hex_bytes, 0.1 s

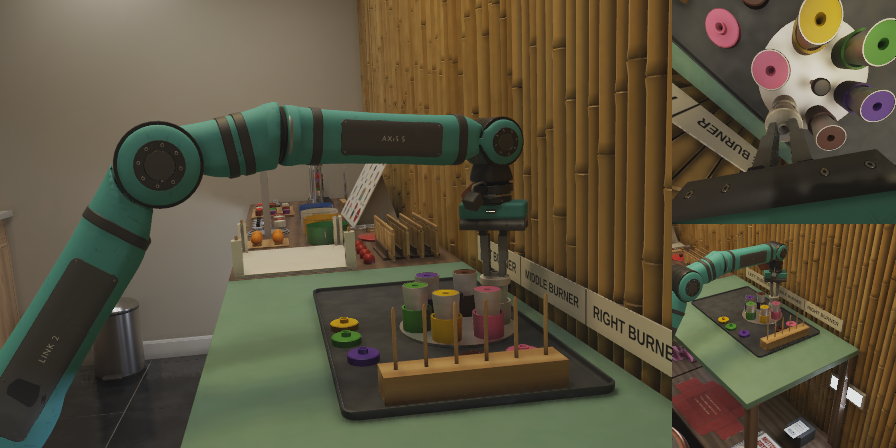R 265 262 1046, 1 100 0, -91 1 40, 15. Base. Camera 1168, -1 15 99, 100 6 0

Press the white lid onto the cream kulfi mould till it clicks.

7FE80481B800800800E8A800800800
